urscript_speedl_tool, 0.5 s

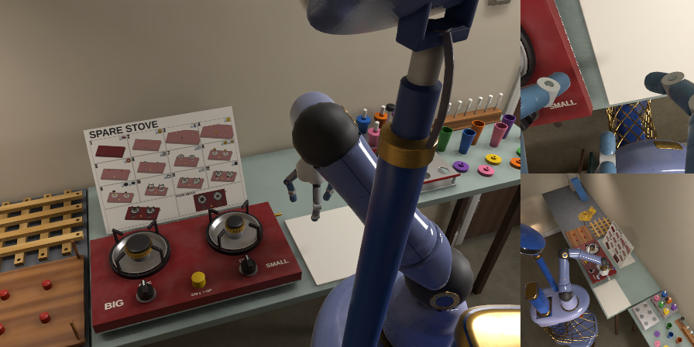R 122 771 839, 0 100 -1, 90 0 -44, 79, tips 0 -48 146, 41 24 147, -41 24 147. Base. Camera 948, -1 63 78, 100 1 0

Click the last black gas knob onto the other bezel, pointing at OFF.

halt
